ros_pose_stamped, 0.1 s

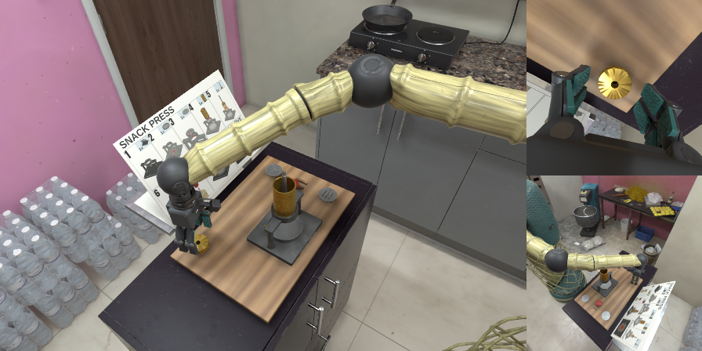R 962 -143 89, 0 0 -100, 7 100 0, 78. Camera 612 356 901, 20 -66 -72, -97 -23 -5
pose: {position: {x: 0.9623, y: -0.1428, z: 0.0886}, orientation: {x: -0.036, y: -0.999, z: 0.000, w: 0.000}}
gripper: {position: 0.0780}

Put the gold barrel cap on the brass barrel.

pose: {position: {x: 0.9623, y: -0.1417, z: 0.0783}, orientation: {x: -0.036, y: -0.999, z: 0.000, w: 0.000}}
